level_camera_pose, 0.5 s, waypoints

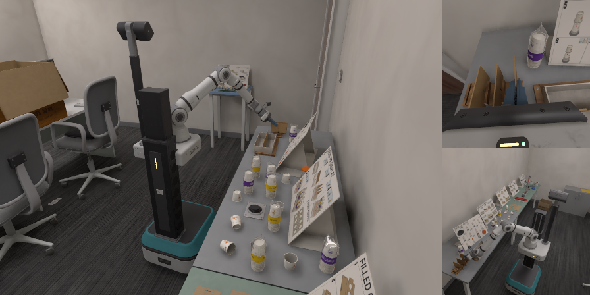R 398 731 1908, 75 62 -22, -29 0 -96, 2. Base. Camera 1606, -1 43 90, 100 1 0
R600683727575562478471500404002 B500500500

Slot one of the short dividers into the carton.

R593668716575562478471500404000
